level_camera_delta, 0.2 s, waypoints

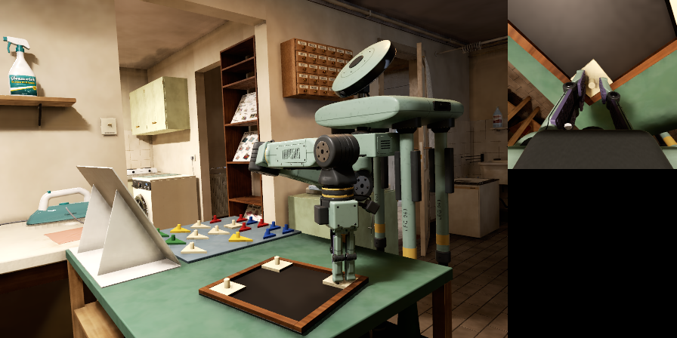R 166 259 689, 0 100 0, -13 0 99, 24. Base. Camera 294, 0 6 100, 100 5 0

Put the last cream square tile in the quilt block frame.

R500487500500500500500 B500500500
